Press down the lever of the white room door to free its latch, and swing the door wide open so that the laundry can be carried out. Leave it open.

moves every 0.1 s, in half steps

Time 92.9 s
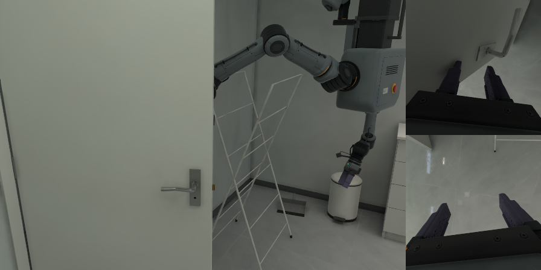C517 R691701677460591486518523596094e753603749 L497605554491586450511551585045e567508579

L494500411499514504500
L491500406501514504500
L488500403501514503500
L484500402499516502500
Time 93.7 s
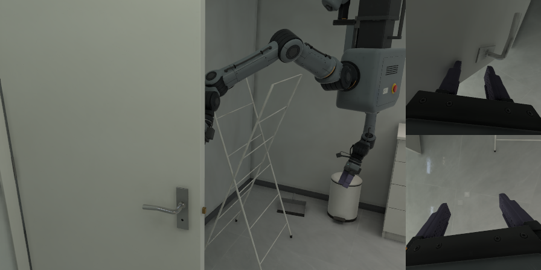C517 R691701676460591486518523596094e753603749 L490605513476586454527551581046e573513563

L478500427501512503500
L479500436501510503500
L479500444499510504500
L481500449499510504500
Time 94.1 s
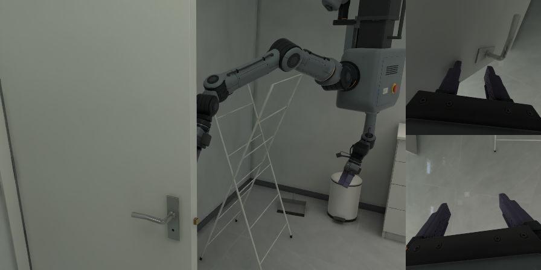C517 R691701676460591486518523596094e753603749 L486605500471586457533551580046e572521559

L482500458501508503500
L484498465501506503500
L488500473
L490500480500504500500
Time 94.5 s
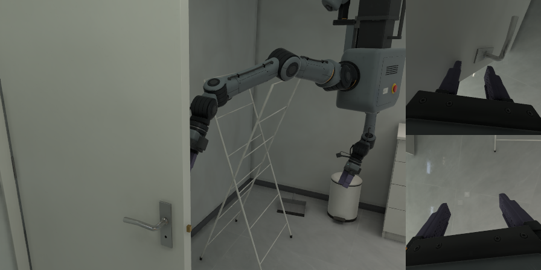C517 R691701676460591486518523596094e753603749 L482605491467585459536551578046e571529558

L494500487
L497500495
hold
hold
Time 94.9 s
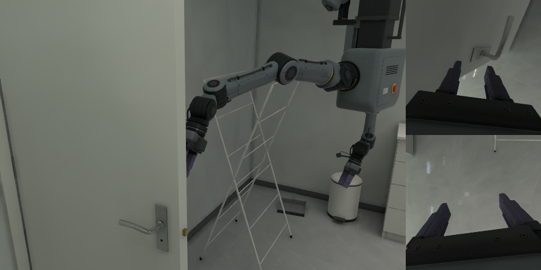C517 R691701676460591486518523596094e753603749 L482605488467585460538551577046e570532558

L512496527499500502540
L528492556499500502540e529412495
L541490573500500500540
L549492580501498498540
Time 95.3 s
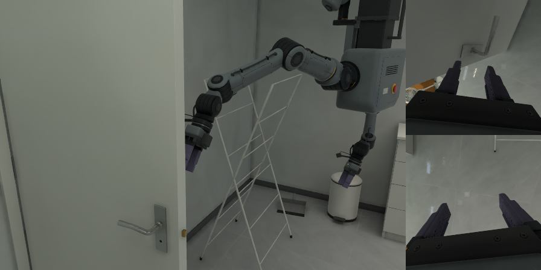C517 R691701676460591486518523596094e753604749 L487604499466585459537552577054e576517558

L545490578501500498540
L540490570
L532494557
L524496542
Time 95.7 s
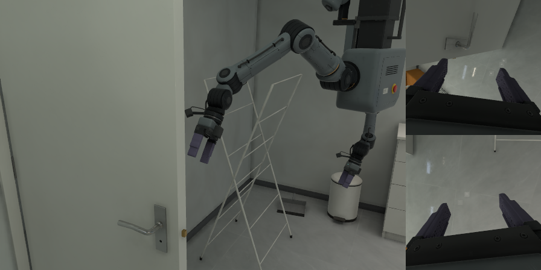C517 R691701677460591486518523596094e753603749 L496602514466585459537552577094e582503559

L511498523
hold
L499502502
hold
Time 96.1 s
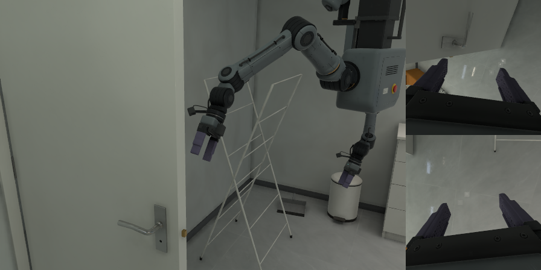C517 R691701676460591486518523596094e753603749 L497601517467585459537551577094e583502560

hold
hold
hold
hold
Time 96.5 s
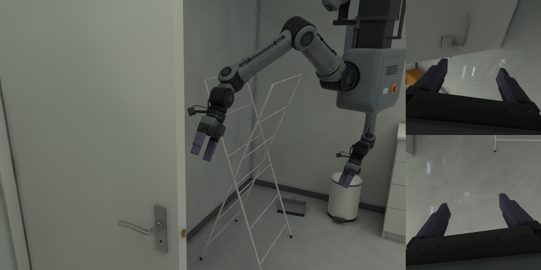C517 R691701676460591486518523596094e753603749 L497602517467585460538551577094e583502560

hold
hold
hold
hold
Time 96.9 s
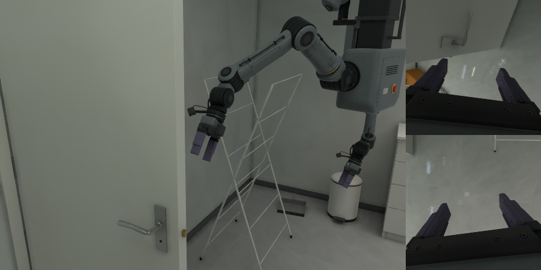C517 R691701676460591486518523596094e753603749 L497602517467585460538551577094e583502560

done
